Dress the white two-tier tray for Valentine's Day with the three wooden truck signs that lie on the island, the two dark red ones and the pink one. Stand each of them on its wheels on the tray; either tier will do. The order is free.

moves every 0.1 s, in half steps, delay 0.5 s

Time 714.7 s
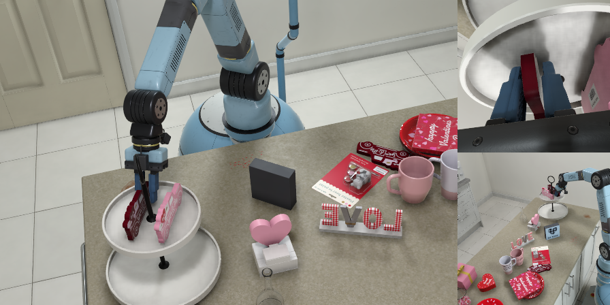C540 R421778535490588454597500478022e463691661

R501486508500500500540
R503472514500500500540
R503458522500500500540
R509444531500498500540
R515438537500498500540
R532446544500494500538
R548462547500490500500
R569486546500484500500
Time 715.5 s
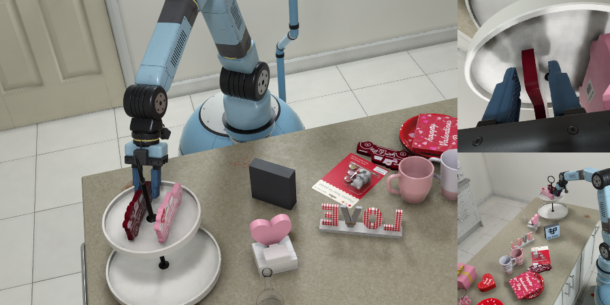C540 R421772538490588454598500478043e465689665

R586506547502480499500
R594518546503478501500
R599522546502478499500
R599522546502476499500
R599522546502476499500
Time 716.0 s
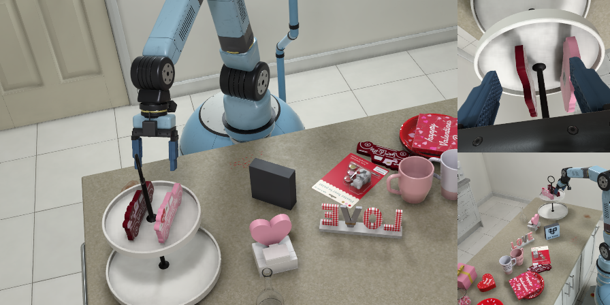C540 R432762549493588453599500486088e472685678

R599522548502476499500
R597522549502476499500
R599522546502476499500
R599522546502478499500
R599522548502478499500
